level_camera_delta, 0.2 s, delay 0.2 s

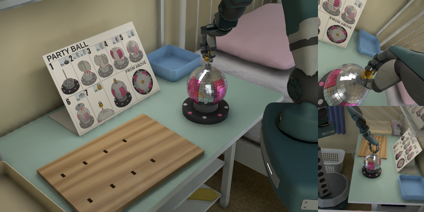R 167 601 1231, 1 100 -1, -28 1 96, 19, tips 15 30 124, 24 65 125, 6 64 125. Base. Camera 833, -1 55 84, 100 1 0

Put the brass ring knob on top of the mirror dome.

R500512500500500500485t501512497i498493498m500495498 B500500500
